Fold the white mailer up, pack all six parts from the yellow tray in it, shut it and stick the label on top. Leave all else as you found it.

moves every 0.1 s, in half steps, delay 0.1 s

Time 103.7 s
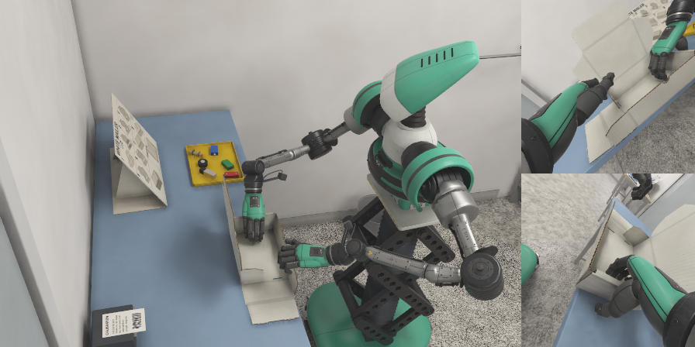C538 R513827578500600497508497400065t515506624i521587625m504587625r488588621l474587610e567791659 L539806520461591516591541493000t564405580i523420605m505416611r487422606l468431591e649751464

Ri500502500l499503499 Lt510545529i499487518m500495506r500494507l501497505
Lt487574542i498478517m500485512r501484513l502486512
Lt446590533m500484510r501478513l503473512
Lt447565517i499494502r501482508l502469504
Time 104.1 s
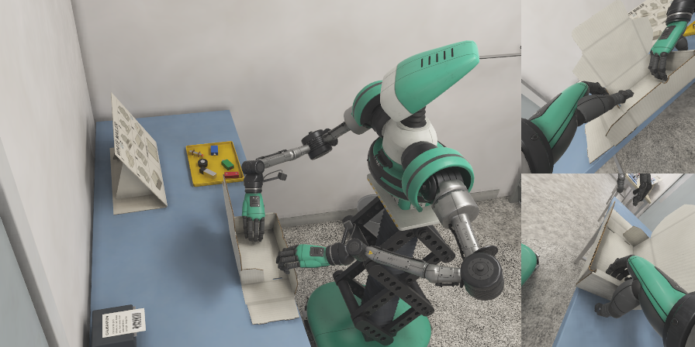C538 R513827578500600497508497400066t515506624i521587625m504587625r488588621l473587610e567791659 L540806520461591516591541493043t567459616i522399625m505405621r487410616l469421601e649751464

Lt461537501i500498500m500493503l502482499
Ri500502500m500502501 Lt485514497i500498499m500496501r500496501l502495499
Ri500503500 Lt493505498r500497500l501499500
hold
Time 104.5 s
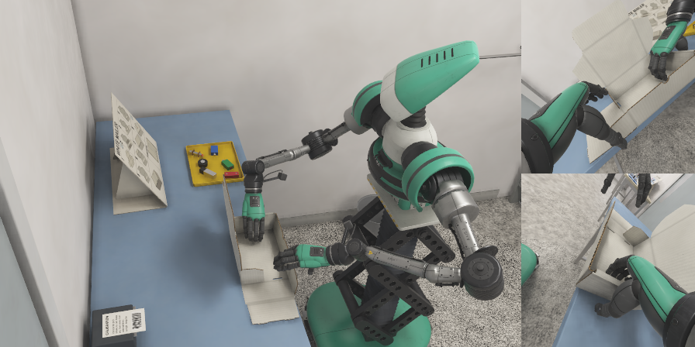C538 R513827578500600497508497400066t515506624i521587625m504587625r488588621l473588610e567791659 L540806520461591516591541493096t518511623i521395624m504394625r488395622l472399604e649751464

R501512504
R499496507m500503502 Lr500499500
R496480510506494500500t500505500i500495500m500496501r500495500l499499500
R489472514503482500500t500511500i500488500m500488500r500490500l499493500
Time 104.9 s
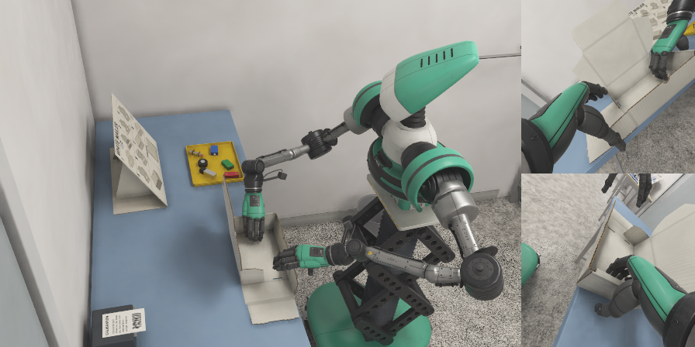C538 R513827578500600499508499400068t515506624i521589625m504590626r488588622l473588610e567791659 L539806519461591516591540493096t515512623i521395624m504394625r488393621l472397603e649751464

R486474514501478499500t500506500i500495500m500495499r500495500l499499499 L504502496501494501500t500492501i500509501m500505500r500505500l500504502
R492486509501486499500t500504500i500495500m500495499r500495500 L513506487501484507500i500510501m500511500r500511500l500508504
R497494503t500503500i500495500m500494500r500495500l500499499 L518510479501474513500t500488501i500512501m500513500r500512500l500510505
R499498501501498501500i500495500m500495500l500495500 L521510476503470514500t500490501i500512500m500513500r500512500l500511503
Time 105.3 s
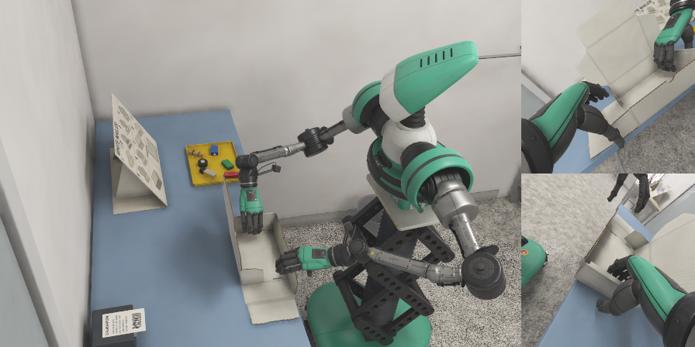C538 R511823581500600500520499402051t515514624i521580625m504581625r488580622l472585609e564788658 L541807517457589514590543500088t515506624i521404625m504402625r488401621l472404607e650750464

R501500507t500504500i500495500m500495500r500495500 L518508482503474511500i500513500m500512500r500513500l500511502
R504502518500498500500t500504500i500495500m500495500r500495500l500495500 L510504490501486507500i500511500m500512500r500513500l500507501
R506500528500496500500i500495500m500495500r500495500l500495500 Lt499512498i500506500m500505500r500505500l500504500
R506498534500494500500t500504500i500495500m500495500r500495500l500495500 Lt499510499i500501500r500504500
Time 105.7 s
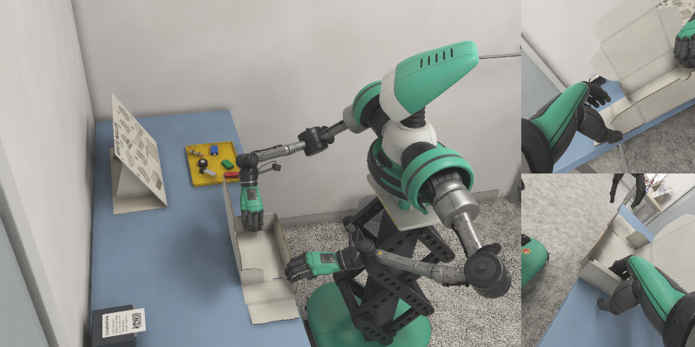C538 R511823583500600500521500402039t515519624i521573625m504573625r488573622l472578609e564788660 L543808514449586509586550513064t516497625i521418625m505417625r488417621l472416609e652749464

R507500535500494500500t500504500i500495500m500495500r500495500l500495500 Lt500490500i500504500m500501500l500501500
R509502534t500504500i500501500m500495500r500495500l500495500 Lt500498500i500501500m499501500r500501500
R506500528500496500500t501500500m500502500r500503500l500501500 Lt500498499m499502500r500501500
R504500516t500499500m500504500l500502500 Lt500498499
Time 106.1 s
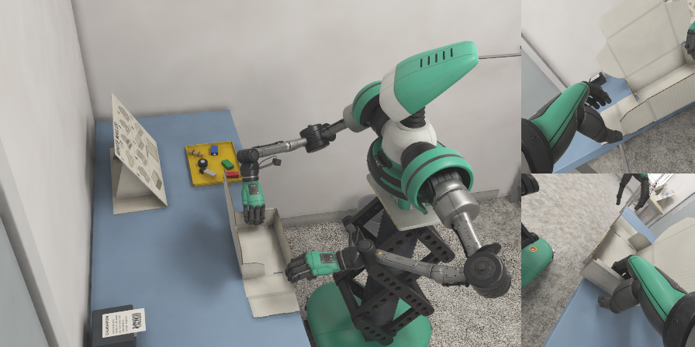C538 R513823590500600500524500403031t515523624i521570625m504568626r488567622l472572609e566788665 L543808514449586509586550513064t515498625i521421625m504418625r488418621l472417609e652749464

Lt500491499i500499500
R500500500 Lt500488500
R499484499t500497500i500503500m500503500r500503500l500503500 Lt501488500i500506500m501504500
R500448497r500503500 Lt500498500i500499500m500501500
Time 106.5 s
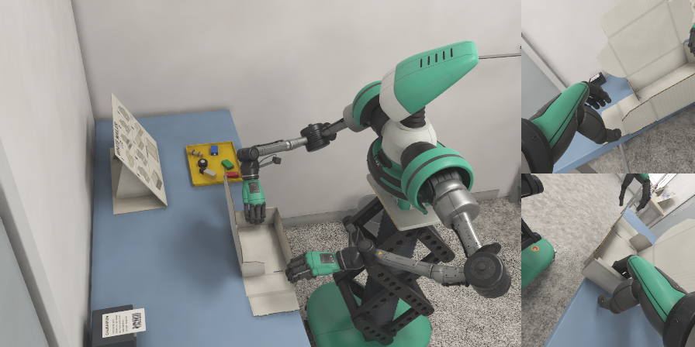C538 R513822591500600500525500403035t515522624i521572625m504572626r488572622l472574609e566788666 L543808514449586509586549513055t515490624i521420625m504419625r488419621l472417609e652749464

R503414494 Lt500499500i500499500
R504394487l500501500
R506410469500506500500t500496500i500503500m500504500r500504500l500504500 Lm500499500
R507462434501520499500t500491500i500509500m500509500r500509500l500509500
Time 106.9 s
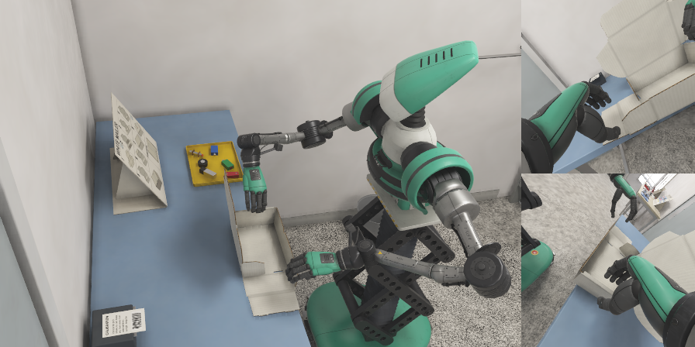C538 R513805589499600500525500403041t515519624i521575625m504575626r488575622l472577609e562784665 L543808514449586509586550513052t515487624i521420625m504420625r488419621l472417609e652749464

R507522414500530497500t500496500i500503500m500503500r500503500l500503500
R504568431499524499500t500494500i500506500m500506500r500506500l501504500
R501592462499512501500t500493500i500507500m500507500r500507500l500507499
R500600483i500507500
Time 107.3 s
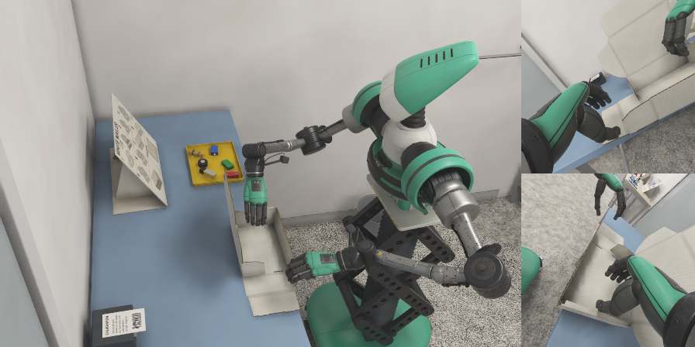C538 R514811575501600500509500400055t515512624i521582626m504582626r488582622l473584609e561786658 L543808514449586509586549513052t515487624i521420625m504420625r488419621l472417609e652749464

R499592493
R499574499l500501500
R500550500l500499501
R500524500l500499500
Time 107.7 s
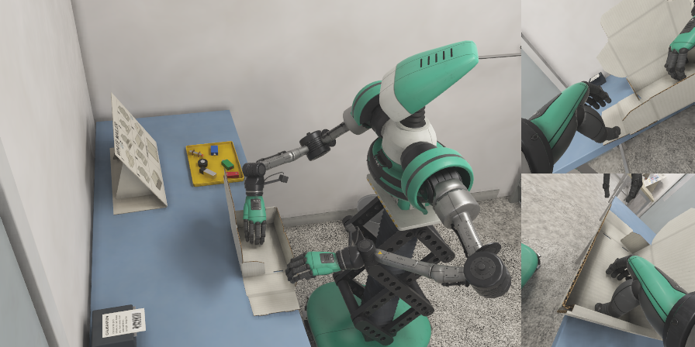C538 R514827573500600499508499400066t515506624i521587626m504587625r488588622l472591609e566791657 L543808514449586509586549513052t515487624i521420625m504420625r488419621l472417609e652749464

Rm500501500
hold
hold
L510532482500502503500
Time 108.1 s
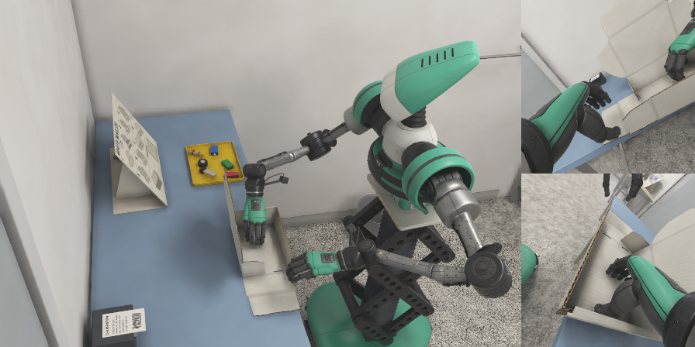C538 R514827573499600499508499400067t515505624i521587625m504587625r488588622l473586610e566791657 L543808514449586509586550513052t515487624i521420625m504420625r488419621l472417609e652749464

L527564467500504508500
Rm500502501 L549584484500492520500
Rt500501501 L559580514501478530500
Ri500501500 L557568537503474531500
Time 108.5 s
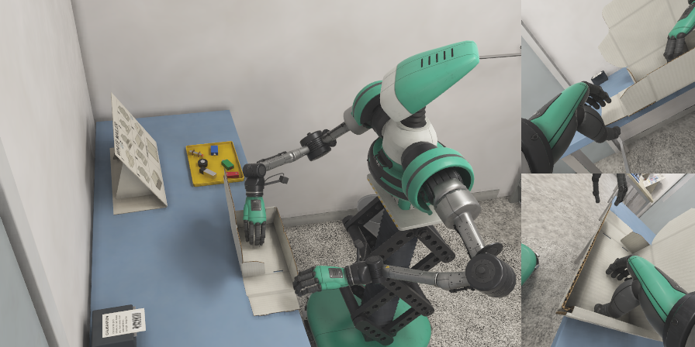C538 R514827573499600499508499400067t515505624i521587625m504587625r488588622l473586610e566791656 L550821511441580507580558516052t515487624i521420625m504420625r488419621l472417609e654751465

L540554545501478524500
Rm500503500 L507534552501488510500
L479516552501496499500
R500520503500500497500t500501500 L456502533501502493500
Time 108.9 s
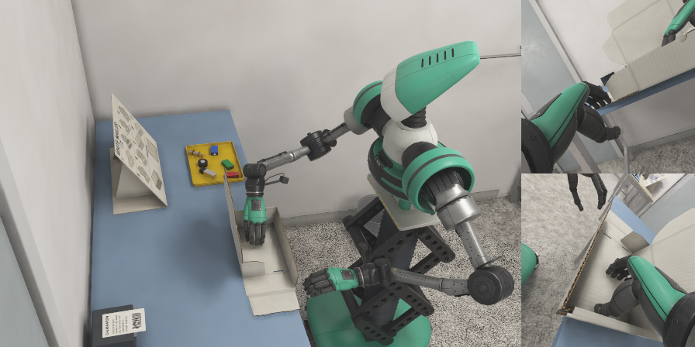C538 R514827573499600500508500400066t515506625i521587625m504587625r488588622l473586610e566791656 L556830520430571499569568526052t515487624i521420625m504420625r488419621l472417609e665774477

Ri500501500 L445494510501502490500
L439486502504504482500
L441478506506504472500t500501500i500498500m500499500r500499500l500499500
Rt500502500 L448468516507508459500
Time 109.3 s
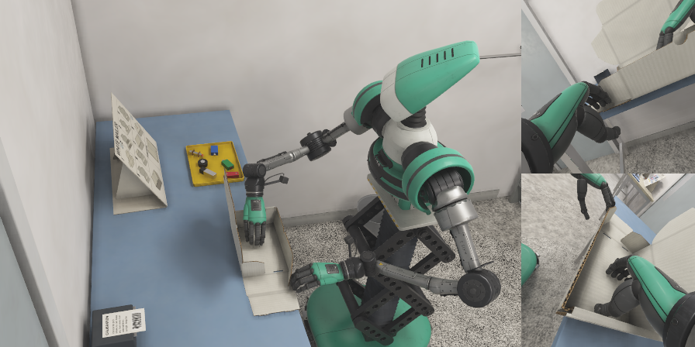C538 R514827573499600500508500400067t515506625i521587625m504588625r488588622l473586610e566791656 L545829523438578502576560526052t515487624i521421625m504420625r488419621l472417609e661781480

Ri500502500 L453466524508510452500i500496500m500498500l500498500
L463468534508510452500t500502500i500495500m500498500r500498500l500498500
Rm500502501 L472474542507510456500t500498500i500499500m500501500r500501500l500501500
L480482548503508466500t500495500i500503500r500502500
